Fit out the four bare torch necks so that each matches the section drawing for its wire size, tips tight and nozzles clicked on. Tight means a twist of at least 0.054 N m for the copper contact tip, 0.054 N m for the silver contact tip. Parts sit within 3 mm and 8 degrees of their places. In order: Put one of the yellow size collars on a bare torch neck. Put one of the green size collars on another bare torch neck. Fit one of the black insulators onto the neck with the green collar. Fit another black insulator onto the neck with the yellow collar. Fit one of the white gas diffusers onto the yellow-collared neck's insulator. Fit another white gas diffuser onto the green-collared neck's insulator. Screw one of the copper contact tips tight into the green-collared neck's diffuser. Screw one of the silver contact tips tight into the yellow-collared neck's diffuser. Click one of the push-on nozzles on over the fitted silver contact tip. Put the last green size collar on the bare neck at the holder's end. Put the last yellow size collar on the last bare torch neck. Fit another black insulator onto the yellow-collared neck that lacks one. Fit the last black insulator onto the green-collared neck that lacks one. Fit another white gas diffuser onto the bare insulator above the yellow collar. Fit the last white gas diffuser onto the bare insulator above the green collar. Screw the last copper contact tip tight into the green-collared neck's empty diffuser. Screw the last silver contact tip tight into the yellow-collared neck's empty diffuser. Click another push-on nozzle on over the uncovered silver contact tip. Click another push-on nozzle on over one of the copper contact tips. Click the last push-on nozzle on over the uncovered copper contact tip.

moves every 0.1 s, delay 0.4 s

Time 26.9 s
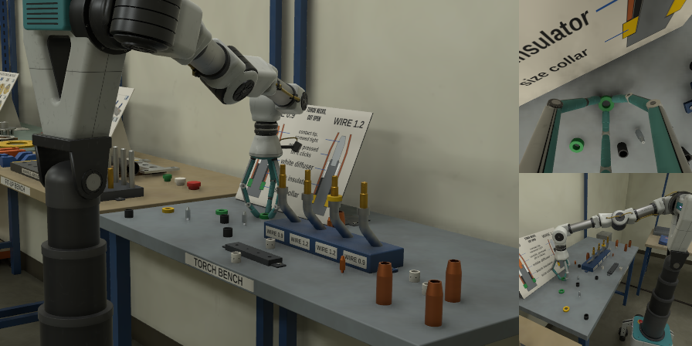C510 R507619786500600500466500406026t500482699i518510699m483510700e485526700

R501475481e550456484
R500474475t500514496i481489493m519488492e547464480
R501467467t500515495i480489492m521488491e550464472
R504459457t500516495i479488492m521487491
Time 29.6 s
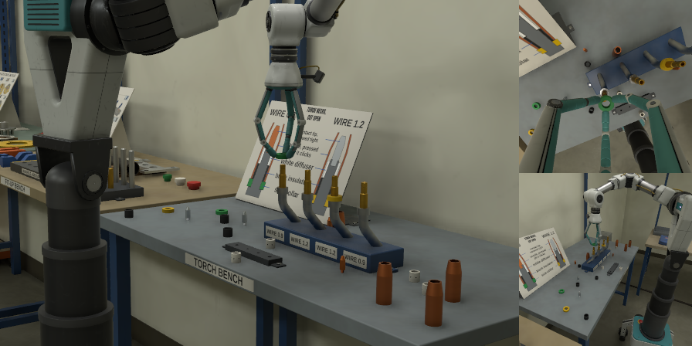C510 R515571726500600500466500406025t500482699i517510699m484510699e539467646

R499517500
R499518500
R498518500
R498517500
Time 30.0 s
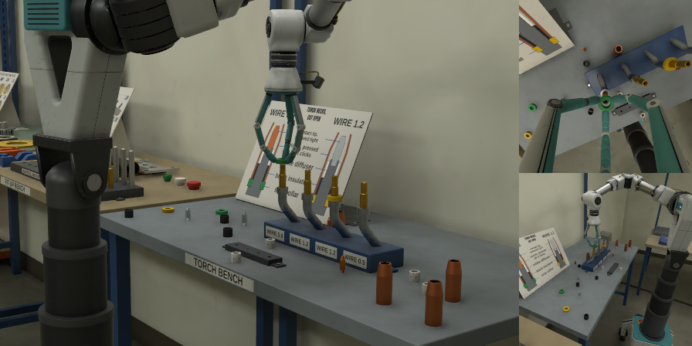C510 R515575727500600497466497406025t500482699i517510699m484510699e538468649

R498517500
R499516500
R498513500
R498508500t500511497i484491494m516491494
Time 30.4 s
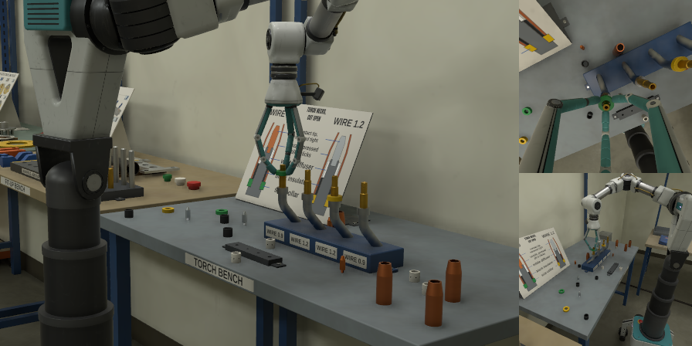C510 R515582727500600497466497406025t500482699i517510699m484510699e538472651

R499503500t500504499i494497498m506497498
Rt500499500i501500500m499500500
Rt500499500i501501500m499500500
Rt500498500i501501500m499500500
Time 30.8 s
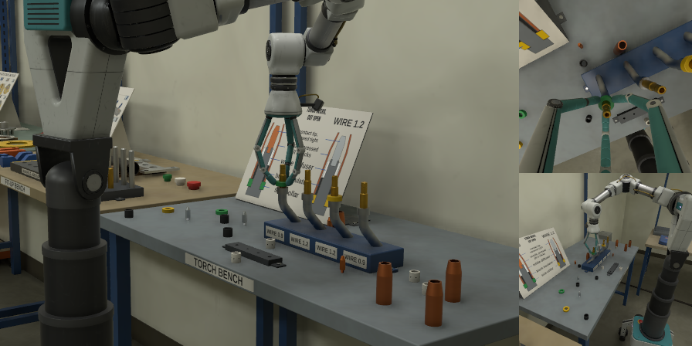C510 R515587727500600497466497406025t500482699i517510699m484510699e538475653

Rt500498500i502501500m498501500
Rt500495500i504502500m496502500
R498499500t500495500m496502500
Ri502501500
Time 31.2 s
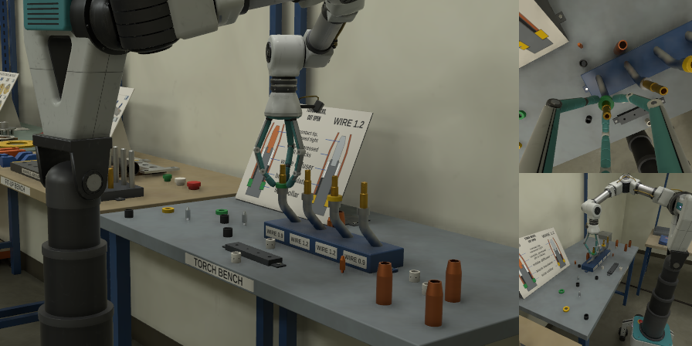C510 R515588727500600497466498406029t500480699i519511699m482511700e539476653

hold
Rt500499500
hold
hold
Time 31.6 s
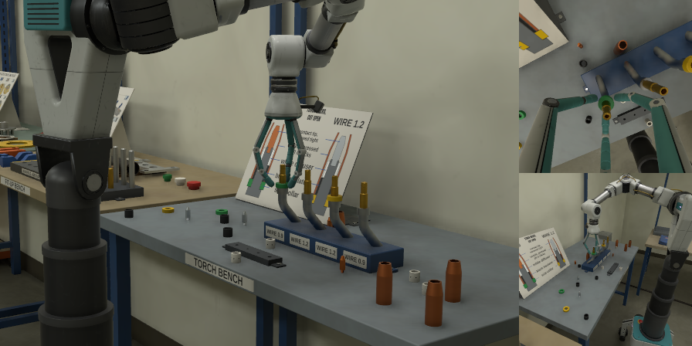C510 R515588727500600497466498406039t500475699i523513699m478513700e539476653

R499491500
R499481500t500502500i498498500m503498500
R501467502500503500500i497498499m504498499
R503460505500505500500t500507498i490494497m510494497
R508464512500507500500t500500501i499500500m501499500
R515477519500508499500t500505499i494497499m506496499
R523499528501511499500t500499501i503502502m496502502e495507516
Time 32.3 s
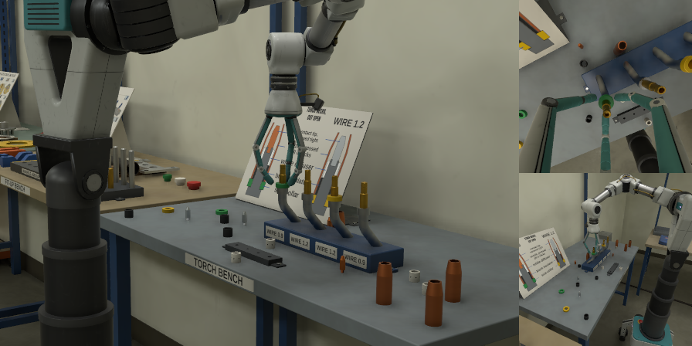C510 R516586727500600498466498406039t500474699i523513699m478513700e538474652

R528520535501514499500m497502501e494520525
R529541535501517500500e494533529
R526554531501519500500
R519560522502518499500
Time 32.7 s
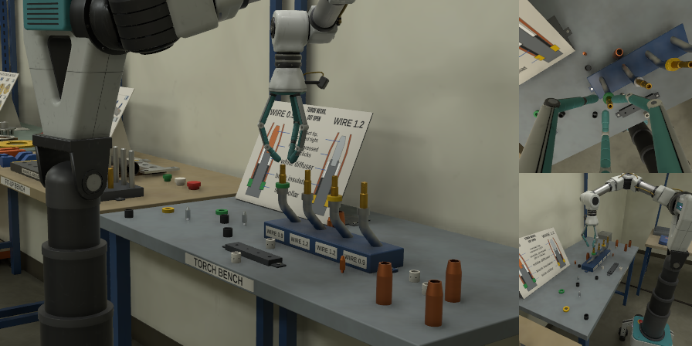C510 R519574731500600498459498409028t500478699i517510698m484509699e538470651

R512559515502515499500e498549516
R506552507502510499500e499543510
R502544503501507499500e498536507
R500531501
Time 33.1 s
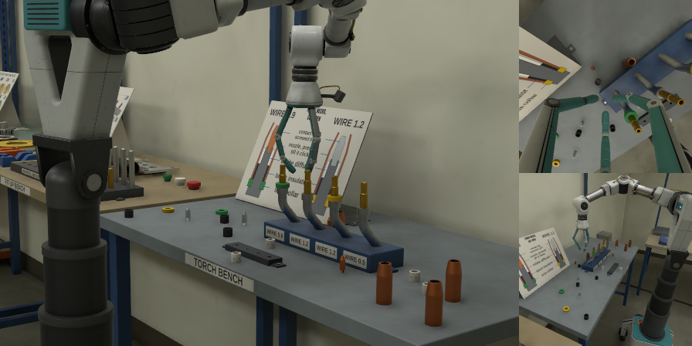C510 R529585743499600498442498419031t500478699i519511700m481511700e535479661

R498521500
R499510500
hold
hold
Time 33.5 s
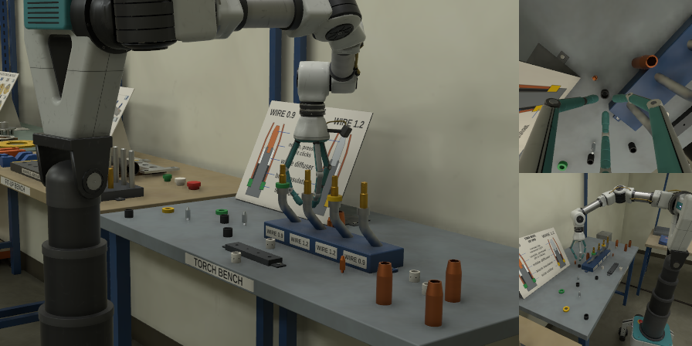C510 R533605747499600499431499428032t500478699i519511700m481511700e534494666

hold
hold
R498505500
R498511500
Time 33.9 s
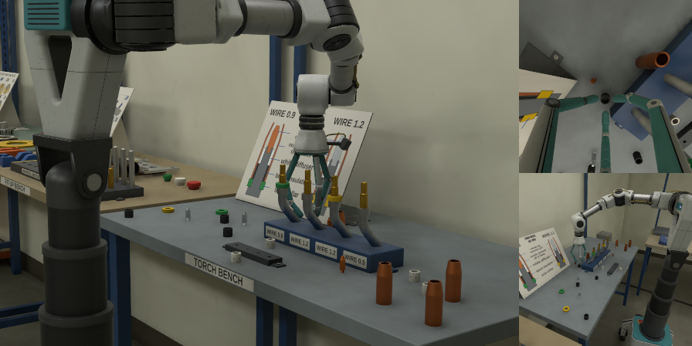C510 R533611747500600500430500429032t500478699i519511700m481511700e533498667

R498516500
R499517500
R499513500
R499509500
R499504500
